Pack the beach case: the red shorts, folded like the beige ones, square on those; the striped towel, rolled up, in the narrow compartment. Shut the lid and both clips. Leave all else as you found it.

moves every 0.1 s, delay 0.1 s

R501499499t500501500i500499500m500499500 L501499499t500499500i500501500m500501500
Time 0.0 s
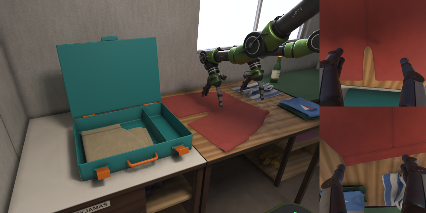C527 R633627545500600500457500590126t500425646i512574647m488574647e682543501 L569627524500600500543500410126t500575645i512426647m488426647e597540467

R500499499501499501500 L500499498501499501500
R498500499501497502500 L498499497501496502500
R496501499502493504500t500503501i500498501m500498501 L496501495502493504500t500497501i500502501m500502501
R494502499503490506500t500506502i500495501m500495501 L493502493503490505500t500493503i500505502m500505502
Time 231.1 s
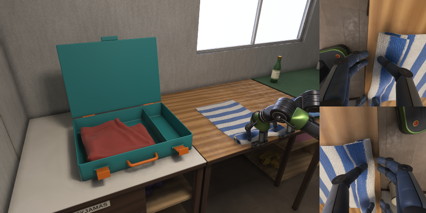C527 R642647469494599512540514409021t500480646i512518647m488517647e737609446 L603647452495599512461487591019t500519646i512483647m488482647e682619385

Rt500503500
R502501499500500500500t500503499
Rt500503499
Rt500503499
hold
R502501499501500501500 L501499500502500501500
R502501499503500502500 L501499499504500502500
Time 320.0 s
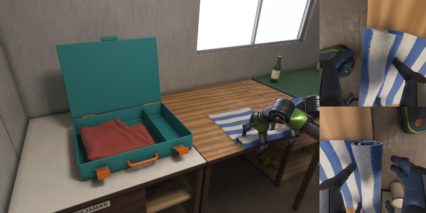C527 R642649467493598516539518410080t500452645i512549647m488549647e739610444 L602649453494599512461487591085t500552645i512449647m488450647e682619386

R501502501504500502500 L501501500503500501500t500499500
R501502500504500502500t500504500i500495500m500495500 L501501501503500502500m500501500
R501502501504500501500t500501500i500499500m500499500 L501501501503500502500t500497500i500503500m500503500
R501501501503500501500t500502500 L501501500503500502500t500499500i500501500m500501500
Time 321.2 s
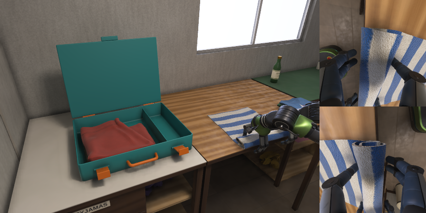C527 R642651468488595527538530412060t500461645i512537647m488538647e741611443 L602650454490597523461476589073t500546645i512456647m488456647e687620382

R501500501502500501500t500501500 L501499499i500501500m500501500
Rt500501500i500499500m500499500 L501499499501500501500t500495500i500505500m500505500
R501499501t500503500i500497500m500497500
R500499501501500501500t500501500i500499500m500499500 L501499500501500501500t500495500i500505500m500505500
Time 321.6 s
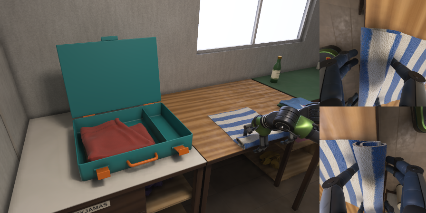C527 R642651469487595529538532413058t500462645i512537647m488537647e742611442 L602650454489597524462474589066t500543645i512459647m488460647e687621382

Rt500501500i500499500m500499500 Lt500495500i500504500m500503500
R501499501502500501500t500505500i500495500m500495500 L501499500501500500500t500499500i500501500m500501500
L501499500502500500500t500499500i500501500m500501500
R501499500t500505500i500495500m500495500 Lt500495500i500505500m500504500
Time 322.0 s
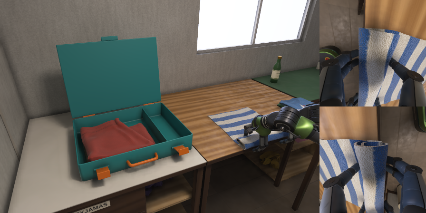C527 R642650469486594531537534414052t500465645i512534647m488534647e742611442 L602650454489596525462473588060t500540645i512463647m488463647e688621381

Rt500505500i500496500m500495500 L502499499501500501500
Rt500501500i500499500m500499500 Lt500495500i500505500m500505500
R501499500499500500500t500501500i500499500m500499500 L502499498t500495500
R502499499i500499500m500499500 Lt500499500i500501500m500501500
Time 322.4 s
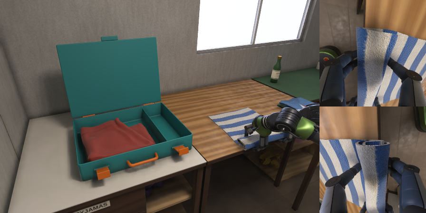C527 R642650469486594531537534414045t500468645i512530647m488530647e742611442 L602650454488596526462471588051t500536645i512467647m488467647e688621381

R502498499499500499500t500502500 L502499498t500499500i500501500m500501500
Rt500503500i500497500m500497500 Lt500499500i500502500
Rt500501500i500498500m500498500
Rt500501500
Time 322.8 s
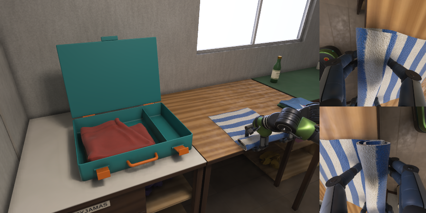C527 R642650469487594530538533413042t500469645i512528647m488528647e742611442 L603650453488596526462471588049t500535646i512469647m488469647e689621381

Rt500501500i500499500m500498500 Lt500498500m500501500
hold
Rt500503500m500499500
Rt500501500i500498500m500499500 Lm500501500
Rt500501500 L501499500i500501500
Rt500501500m500499500 L500499501501500500500
R501499501 L500498501i500500499
R500499501i500502500m500502500 L500498502t500501500i500497500m500498500
R500498501t500501500i500504500m500503500 L500497502i500496500m500496500
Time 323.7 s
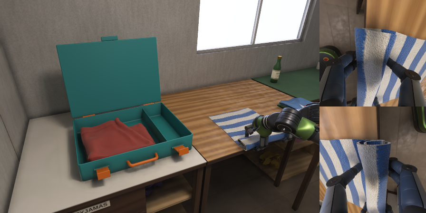C527 R642650469487594530538533413039t500470646i512525647m488525647e742611442 L602650453488596527462471588046t500533646i512470647m488470647e689621381

R500498501t500499500m500504500 L500497502501500501500t500503500i500495500m500495500
R501498501 L501497502i500496500
R501498501i500502500 L501497502t500503500i500497500m500497500
R501497501499500500500 L501497501i500498500
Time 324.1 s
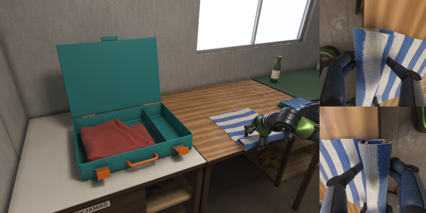C527 R641650469487594530538533413042t500470646i512529647m488529647e741611442 L602649454488595528462470587053t500536646i512466647m488466647e688621381

R501496501498500500500t500501500i500499500m500499500 L501496500t500499500i500501500m500500499
R501495500496500499500 L501494500499500500500t500499500i500501500m500501500
R501494500495500498500i500499500 L501492500498500499500i500501500m500501500
R501494500493500497500t500501500i500499500m500498500 L501493500496500498500t500499500
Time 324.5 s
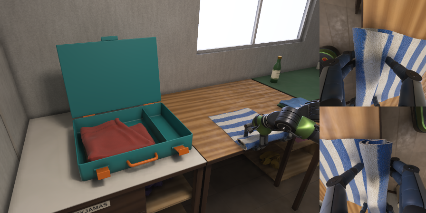C527 R641649470488595528538531413042t500470646i512529647m488529647e741611443 L602648454488595528462470587054t500536646i512465647m488465646e688621381

R501494501493500497500t500502500i500498500 L501494500495500498500i500501500m500501500
R501496501493500497500 L501496500494500498500
R501497501493500497500t500502500i500498500m500498500 L501497500493500497500t500499500
R501497501492500497500 L501498500493500497500i500501500m500501500
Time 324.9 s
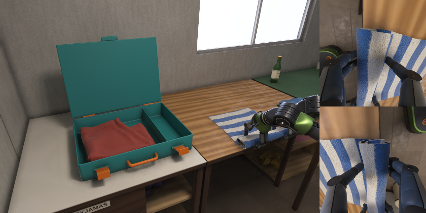C527 R641647470491597521539522411039t500472646i512527647m488527647e739610444 L602647454490597523461475589053t500536646i512465647m488466646e686620383

R500497501492500497500 L501497500493500497500t500499500
R500497501492500497500t500501500i500498500m500499500 L502498500493500497500
R501498501492500497500 L501498501493500497500t500499500i500501500m500501500
R501498501493500497500t500501500m500499500 L501498501492500497500
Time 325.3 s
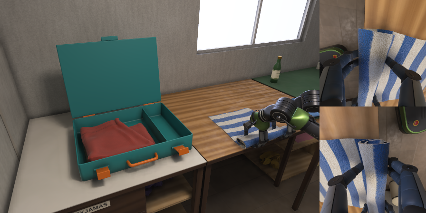C527 R641647470495599511539512409036t500473646i512526647m488526647e736608446 L602646454494599514461485591052t500535646i512466647m488466647e682619386

R501498502492500497500t500501500 L501498501492500497500t500499500i500501500m500501500
R500497502491500496500t500502500m500498500 L501497501490500496500i500501500m500501500
R500497503488500495500i500499500 L501497501488500495500t500499500
R499497503487500495500 L500497502486500494500i500501500m500501500
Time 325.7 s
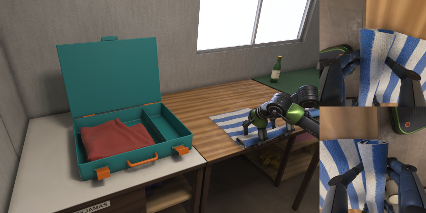C527 R641646470499600501540502408033t500474645i512525647m488525647e734607448 L602646454498600504460495592050t500534646i512467647m488467647e678618389

R500497504486500494500t500501500i500498500 L500498503485500494500t500499500
R500497504486500494500m500499500 L499498504485500494500i500501500m500501500
R500497504486500494500t500501500 L500497504485500494500t500499500i500501500m500501500
R499497505485500494500m500499500 L499497503485500494500
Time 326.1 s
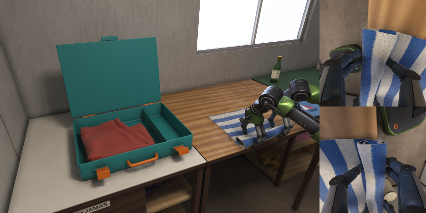C527 R641645471507599485539484409031t500476645i512523647m488524647e729603452 L602646455506599487461514591049t500534646i512467647m488468647e671614396

R499498505485500494500t500501500i500499500m500499500 L500497504485500493500t500499500i500501500m500501500
R499497506485500494500 L499498505484500493500
R499498505486500494500t500501500m500499500 L499498505485500494500t500499500i500501500m500501500
R499498506488500495500i500499500m500499500 L499499505487500495500t500499500i500501500m500501500
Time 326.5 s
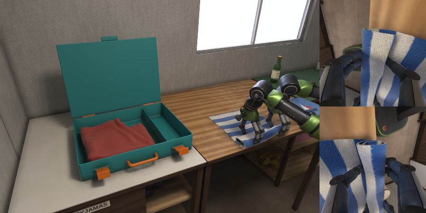C527 R640645472514594468537465414029t500477645i512522647m488523647e723598458 L601645456514594469463534586047t500532646i512468647m488468647e665609404

R499498506491500496500t500501500 L499499505490500496500i500502500m500502500
R499498505496500499500 L499499504495500498500t500499500
R499498504501500501500t500499500i500501500m500501500 L500498504501500500500
R499498504505500503500t500498500i500502500m500502500 L500498504505500502500i500502500m500502500
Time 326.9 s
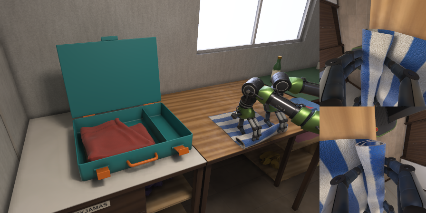C527 R639644474519588457535453419027t500478645i512522647m488522647e719593462 L600644458519588457465547581042t500529645i512470647m488470647e660603411

R499497505507500503500t500496500i500504500m500503500 L499498505506500503500
R499498506507500503500m500503500 L499498505506500503500t500499500
R499498506506500503500t500496500i500503500m500503500 L498498506506500503500
R499499506506500503500t500498500i500502500 L499498506506500503500i500501500m500501500
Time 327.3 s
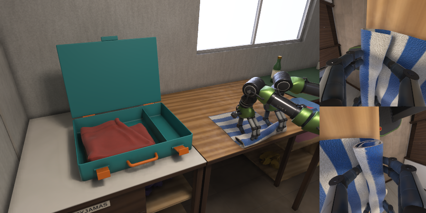C527 R639644476516591463536460416033t500474645i512525647m488524647e720594461 L600644459516591462464541584041t500529645i512471647m488471647e661604409

R499499506506500502500t500497500i500503500m500503500 L499498507506500503500
R499498506505500502500 L499498506505500502500
R499498506504500502500t500497500i500503500m500503500 L498498506505500502500t500502500i500499500m500499500
R499499506504500502500 L498499506504500502500i500498500m500498500
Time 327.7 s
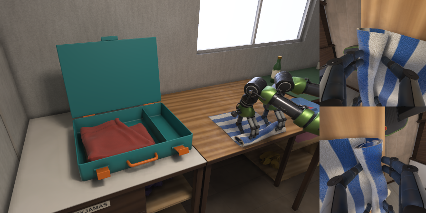C527 R638644478514594469537466414040t500471645i512528647m488528647e721595460 L599644462513594469463534586040t500529645i512472647m488472647e662605408

R498499506504500502500t500497500i500503500m500503500 L499499506504500502500t500504500i500497500m500497500
R498499506504500502500 L499499506504500502500i500497500
R498498507504500502500t500497500i500503500m500503500 L498499507504500502500t500503500i500497500m500497500
R498499507504500502500 L498499507504500502500
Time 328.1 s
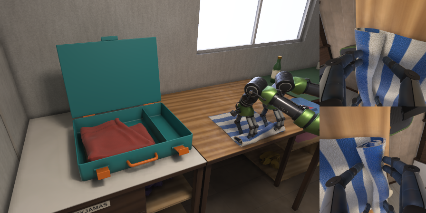C527 R637644481511596474538471412045t500468645i512531647m488531647e721595460 L598644464511596474462529588045t500532645i512469647m488469647e662606408

R498499508504500502500t500498500i500503500m500503500 L498499507504500502500t500502500i500498500m500497500
R499499506503500501500 L498499506i500498500m500498500
R500499505502500501500t500499500 L499499505503500501500
R500499503
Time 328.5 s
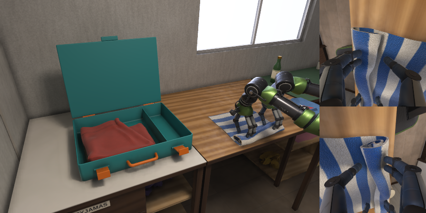C527 R635644483509597478539476411050t500466645i512533647m488534647e721595460 L597644466509597478461524589050t500534645i512467647m488467647e662606408

hold
hold
hold
R501499500501500500500t500499500 L501499500t500501500
Rt500498500i500502500m500502500 L501499501502500501500t500502500i500498500m500498500
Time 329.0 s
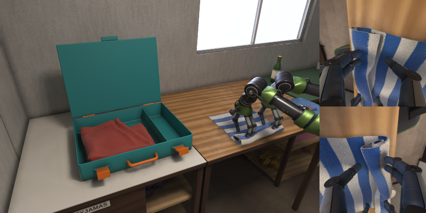C527 R635644484509597479539477411051t500465645i512534647m488534647e721595460 L596644467509597480461522589051t500534645i512466647m488466647e662606408

R501499502501500501500 L500500503503500502500t500502500
R500499503501500501500t500497500i500503500m500502500 L500500504504500502500t500503500i500497500m500497500
R500499505 L499500506505500502500
R499499506501500500500t500497500i500503500m500502500 L498500507505500502500t500503500i500497500m500497500
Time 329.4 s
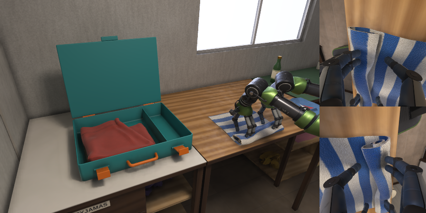C527 R635644485508598480539478410055t500463645i512536647m488536647e721595460 L596644468508598482461519590055t500536645i512464647m488464647e662606407

R499499507501500501500 L497500508504500502500m500498500
R498499506502500501500t500497500i500503500m500503500 L497500508503500502500t500503500i500498500m500498500
R499500506t500498500i500502500 L498499508i500498500m500498500
R498499506t500498500i500502500m500503500 L498499509t500502500i500498500m500498500
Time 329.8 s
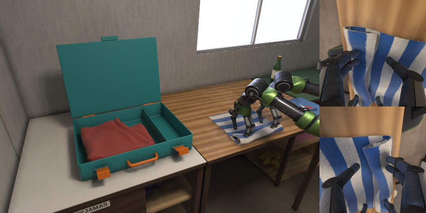C527 R634644487508598481539480410061t500460645i512538647m488538647e720594461 L595644471506599487461514591061t500539645i512461647m488461647e663606407

R499499507501500501500 L498499509501500500500i500498500
R498499507t500498500i500502500 L497499509t500502500i500498500m500498500
R499499507502500501500 L497499509501500501500
R498499507t500498500i500502500m500502500 L497498509501500501500i500498500m500498500
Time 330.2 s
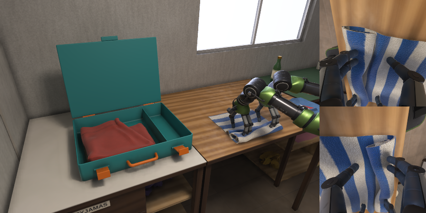C527 R633644489507598482539481410065t500459645i512540647m488541647e720593462 L593644474505599488461513591066t500541645i512459647m488458647e661605409

R498499507 L498498509
R498499507m500501500 L498499508501500500500
R499499506 L498499507m500501500
R500499504501500500500 L499499506501500501500i500501500
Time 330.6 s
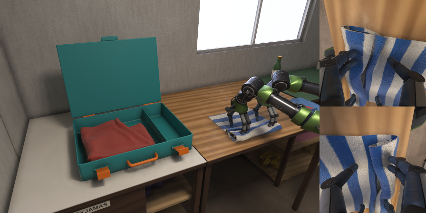C527 R632644492507598484539482410068t500457645i512542647m488542647e719592463 L592644477505599489461512591069t500542645i512457647m488456647e660603411

R501499502
Li500502500m500502500
L501499500
R501499500 Li500502500m500502500
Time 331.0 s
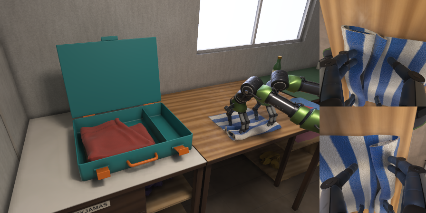C527 R631643493507599485539483410068t500457645i512542647m488542647e718591463 L591644479504599490460511591068t500542645i512457647m488457647e659603411

Lm500502500
hold
R501499500500500501500 L501498499503500501500
R502499500501500501500 L501496499506500502500
R502499499502500501500 L502495497510500504500
R502498499503500501500t500501500 L503494496513500506500i500501500
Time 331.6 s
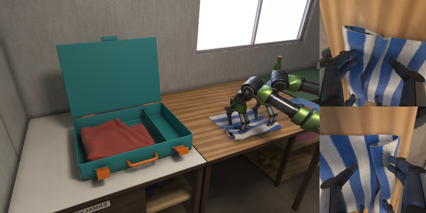C527 R631643493506599485539484410068t500457645i512542647m488542647e718592463 L591644479503600493460508591067t500542645i512458647m488458647e660604410

R502498499503500501500i500499500m500499500 L504494494514500507500
R502497499503500502500i500499500m500500499 L504493493515500506500i500502500m500502500
R502498499503500502500t500501500m500499500 L505494492514500506500m500501500
R502497499504500502500t500502500i500498500m500498500 L505495491513500506500t500499500m500501500
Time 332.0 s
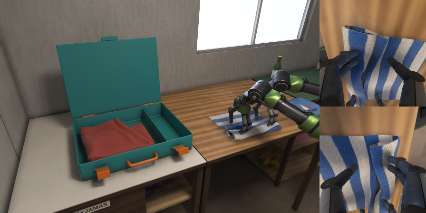C527 R631643493505599488540487409067t500457645i512542647m488542647e719593462 L592642478496600509460490591066t500542645i512459647m488459646e666610403

R502497498505500502500t500501500i500499500m500499500 L506496490512500505500
R502497497505500502500t500502500i500498500m500498500 L506497488510500504500
R502497497505500502500i500499500m500499500 L507497487509500504500t500499500i500501500m500501500
R502497498505500502500t500501500 L507498486508500504500t500497500i500502500m500502500
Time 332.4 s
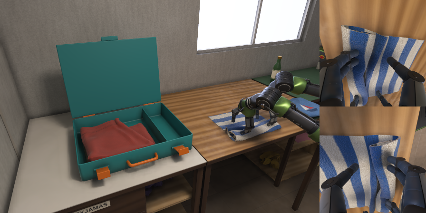C527 R632642492503600494540493408065t500459645i512541647m488541647e721595460 L593640475490597524461474589064t500542645i512460647m488460646e672614396

R502498499504500502500i500499500m500499500 L507499487t500498500i500501500m500501500
R502499500 L507499487t500497500i500502500m500502500
L506499488500500500500t500499500i500501500m500501500
Rm500499500 L506500488498500499500t500497500i500503500m500502500
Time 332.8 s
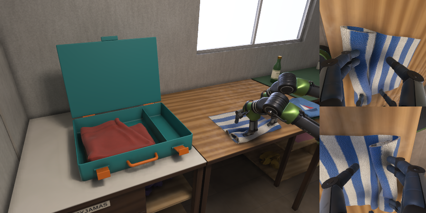C527 R632642492501600498540498408063t500460645i512540647m488540647e723597459 L595640470486594530463467587060t500539645i512462646m488462646e678617390

L504497491495500498500t500499500i500501500m500501500
L503494494492500496500t500497500i500502500m500502500
L503492497490500495500t500499500i500501500m500501500
L503492497489500495500
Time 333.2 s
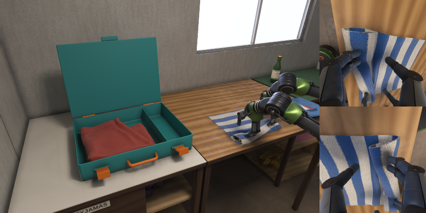C527 R632642492501600498540498408063t500460645i512540647m488540647e723597459 L596639466489596526462472588056t500537645i512464646m488465646e678617390

R501499500 L504494494489500496500t500499500
L505496490490500496500
L506497488492500497500m500501500
L507498488493500497500
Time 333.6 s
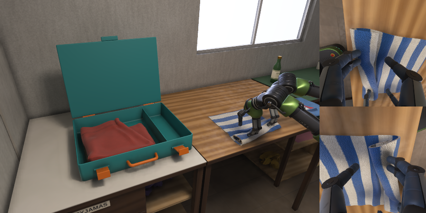C527 R632642492501600498540498408063t500460645i512540647m488540647e723597459 L598638464494599513460485591054t500536645i512465646m488465646e674615393

L507499488495500498500
L507500488m500499500
L506502487502500501500
L506503488507500503500t500501500i500499500
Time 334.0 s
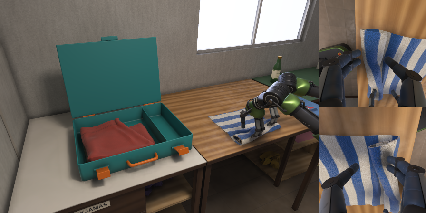C527 R632642492501600498540498408063t500460645i512540647m488540647e723597459 L600637460497600507460493591053t500536645i512465646m488466646e674616393

L505505490508500504500
L504504493507500503500
L503503496504500502500
hold
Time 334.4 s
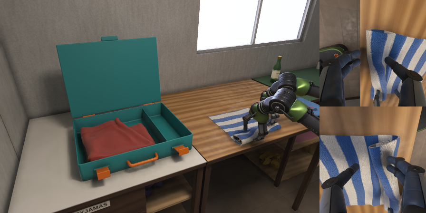C527 R632642492501600498540498408063t500460645i512540647m488540647e723597459 L601639456494599515461484591055t500537645i512465646m488465646e679618388

hold
hold
L501499500t500501500i500499500m500499500
L501500501501500500500t500503500i500498500m500497500
hold
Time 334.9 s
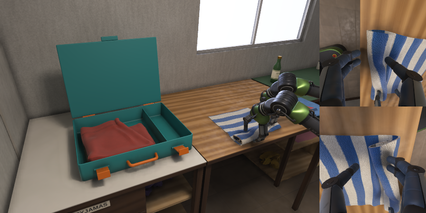C527 R632642492501600498540498408063t500460645i512540647m488540647e723597459 L601640456493598516461482590056t500537645i512464646m488465646e680618387

L500500502502500501500t500503500i500497500m500496500
L500500502
L500501502502500501500t500503500i500496500m500497500
L501501502502500501500
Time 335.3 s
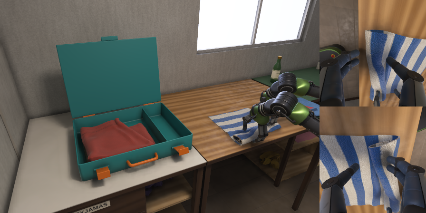C527 R632642492501600498540498408063t500460645i512540647m488540647e723597459 L601640457492598518461480590062t500540645i512461646m488461646e680619387

L501501502t500503500i500496500m500497500
L501500502502500501500
L500500502t500503500i500497500m500496500
L500501502502500501500
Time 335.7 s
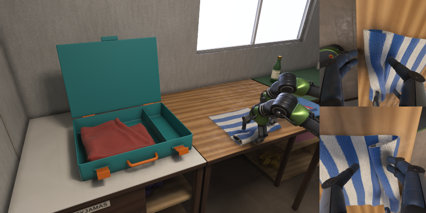C527 R632642492501600498540498408063t500460645i512540647m488540647e723597459 L600641458491597521461478589069t500544645i512457646m488458646e681619386

Lt500503500i500497500m500497500
L501501501502500501500
L501501501502500501500t500503500i500497500m500497500
L501501502502500501500
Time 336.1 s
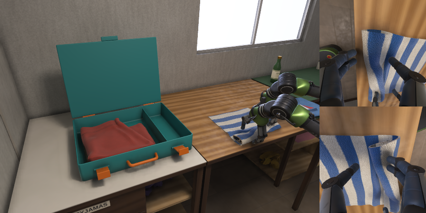C527 R632642492501600498540498408063t500460645i512540647m488540647e723597459 L600641458490597522461476589074t500546645i512455646m488455646e681619386

L501501502t500503500i500497500m500497500
L500502503i500498500
L500504503499500500500
L499506504497500499500
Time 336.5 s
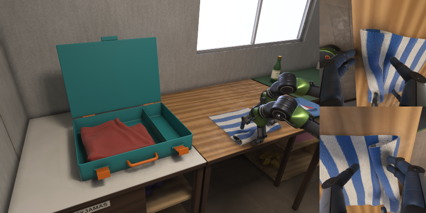C527 R632642492501600498540498408063t500460645i512540647m488540647e723597459 L600642459490597523461474589080t500549645i512452646m488452646e682619386

L499507504495500498500
L499507505494500498500
L499506504494500498500t500499500i500501500m500501500
L500504503495500498500t500498500
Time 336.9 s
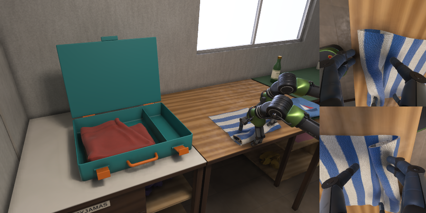C527 R632642492501600498540498408063t500460645i512540647m488540647e723597459 L599645461492598518461480590080t500549645i512452646m488452646e680618388

L501503501495500498500t500497500i500503500m500503500
L501501501496500498500t500498500i500501500m500502500
L501501501496500498500t500497500i500503500m500503500
L501502501496500499500t500498500i500501500m500501500
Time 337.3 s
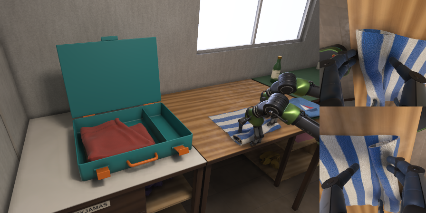C527 R632642492501600498540498408063t500460645i512540647m488540647e723597459 L599646461495599512460486591076t500547645i512454646m488454646e678617390

L501501501496500499500i500501500m500501500
L500500501497500499500t500499500i500501500m500501500
L500500501497500498500t500499500
L501501501497500498500
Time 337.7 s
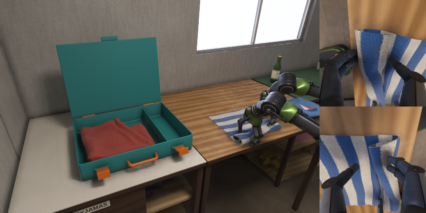C527 R632642492501600498540498408063t500460645i512540647m488540647e723597459 L599647461496600508460491591073t500545645i512455646m488455646e676616392

L501500501496500499500t500496500i500503500m500504500
L501499501497500499500t500495500i500505500m500505500
L500499502497500499500t500495500i500505500m500505500
Li500505500m500505500
